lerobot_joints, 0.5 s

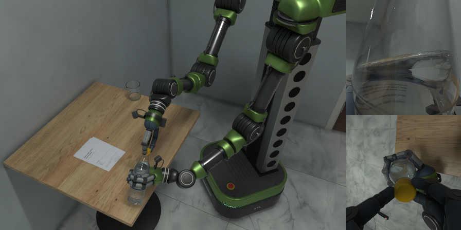R joints -40 40 79 13 -50 160, 655 285 230, 39 33 -86, -47 -74 -49, 20, tips 0 -19 144, 12 19 146, -12 19 146. L joints 16 15 64 119 -47 -58, 743 335 153, 85 22 47, 36 -90 -23, 0, tips 0 0 138, 12 -3 133, -12 -3 133. Torso joints 518. Camera 764 980 1031, -22 -71 -67, -95 32 -3
{"right_j1.pos": -40.0, "right_j2.pos": 40.2, "right_j3.pos": 78.6, "right_j4.pos": 13.1, "right_j5.pos": -49.8, "right_j6.pos": 159.7, "right_grip.pos": 16, "right_thumb_x.pos": 0.0, "right_thumb_y.pos": -18.5, "right_thumb_z.pos": 143.9, "right_index_x.pos": 11.5, "right_index_y.pos": 18.9, "right_index_z.pos": 146.2, "right_middle_x.pos": -11.5, "right_middle_y.pos": 19.1, "right_middle_z.pos": 146.2, "left_j1.pos": 16.0, "left_j2.pos": 15.0, "left_j3.pos": 64.2, "left_j4.pos": 118.9, "left_j5.pos": -46.9, "left_j6.pos": -57.9, "left_grip.pos": 0, "left_thumb_x.pos": 0.0, "left_thumb_y.pos": 0.1, "left_thumb_z.pos": 137.5, "left_index_x.pos": 11.5, "left_index_y.pos": -2.5, "left_index_z.pos": 132.7, "left_middle_x.pos": -11.5, "left_middle_y.pos": -2.5, "left_middle_z.pos": 133.4, "t1.pos": 517.7}

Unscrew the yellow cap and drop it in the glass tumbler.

{"right_j1.pos": -36.7, "right_j2.pos": 40.7, "right_j3.pos": 78.1, "right_j4.pos": 31.1, "right_j5.pos": -58.8, "right_j6.pos": 130.5, "right_grip.pos": 5, "right_thumb_x.pos": 0.0, "right_thumb_y.pos": 14.7, "right_thumb_z.pos": 124.7, "right_index_x.pos": 11.5, "right_index_y.pos": -10.2, "right_index_z.pos": 132.2, "right_middle_x.pos": -11.5, "right_middle_y.pos": -10.6, "right_middle_z.pos": 132.3, "left_j1.pos": 16.0, "left_j2.pos": 14.9, "left_j3.pos": 64.4, "left_j4.pos": 118.5, "left_j5.pos": -46.8, "left_j6.pos": -57.2, "left_grip.pos": 0, "left_thumb_x.pos": 0.0, "left_thumb_y.pos": -25.0, "left_thumb_z.pos": 118.5, "left_index_x.pos": 11.5, "left_index_y.pos": 15.5, "left_index_z.pos": 119.2, "left_middle_x.pos": -11.5, "left_middle_y.pos": 15.6, "left_middle_z.pos": 119.8, "t1.pos": 517.8}
